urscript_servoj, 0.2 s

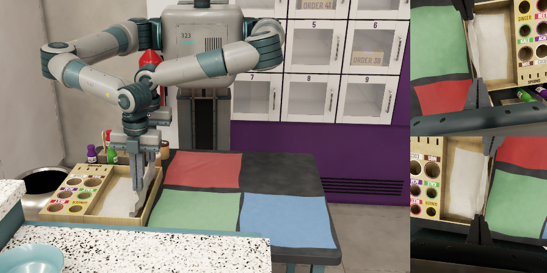R joints 90 28 -97 84 90 -85 -120, 684 -169 110, 0 -4 -100, 8 100 -4, 2. L joints 96 -3 -103 92 -85 75 89, 512 -156 111, 0 -3 -100, -8 -100 3, 2. Torso joints 714. Base. Camera 1724 40 731, -91 -2 -41, -2 100 -1
servoj([1.5780, 0.4964, -1.6880, 1.4646, 1.5657, -1.4872, -2.0956]) # right
rq_move(251) # right
servoj([1.6720, -0.0556, -1.7941, 1.5988, -1.4789, 1.3080, 1.5518]) # left
rq_move(251) # left
set_torso([0.714])
set_base([0.000, 0.000, 0.0000])

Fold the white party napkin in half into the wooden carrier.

servoj([1.5694, 0.4860, -1.7122, 1.4608, 1.5368, -1.4962, -2.0856]) # right
rq_move(255) # right
servoj([1.6434, -0.0459, -1.7974, 1.6088, -1.5137, 1.2616, 1.5597]) # left
rq_move(255) # left
set_base([0.000, 0.000, -0.0002])
